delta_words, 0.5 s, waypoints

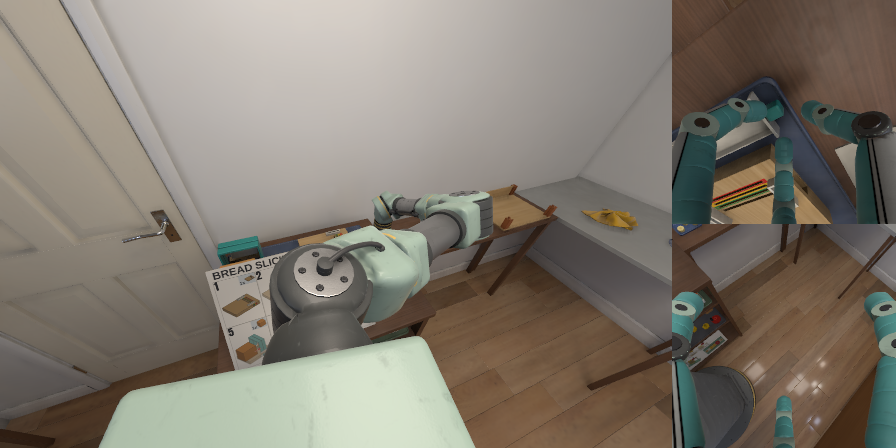R 412 300 -75, 38 67 64, 67 28 -69, 142, tips 0 -82 147, 71 41 147, -71 41 147. L 157 652 580, 0 100 -1, 33 -1 -94, 36, tips 0 26 147, 23 -13 146, -23 -13 146. Base. Head 80 40. Camera 709, 0 65 76, 100 0 0

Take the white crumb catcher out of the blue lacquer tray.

R right 0 tipaway 0 L right 1 down 34 near 1t500500500i500500501m500500501 B500500500
